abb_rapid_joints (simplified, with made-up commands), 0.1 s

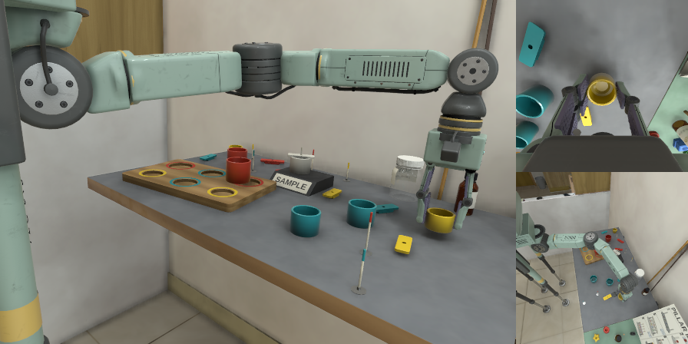R joints 19 97 92 63 83 91 98, 639 -499 44, 0 0 -100, 0 -100 0, 45. Torso joints 598. Base. Camera -43 -545 273, 81 52 -27, 55 -83 6
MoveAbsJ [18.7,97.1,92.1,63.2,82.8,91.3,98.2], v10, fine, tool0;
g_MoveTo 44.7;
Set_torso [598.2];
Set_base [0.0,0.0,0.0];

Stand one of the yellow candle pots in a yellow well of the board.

MoveAbsJ [13.9,99.9,90.0,70.1,80.8,93.4,95.7], v300, fine, tool0;
g_MoveTo 39.1;
Set_base [-0.1,0.1,0.0];
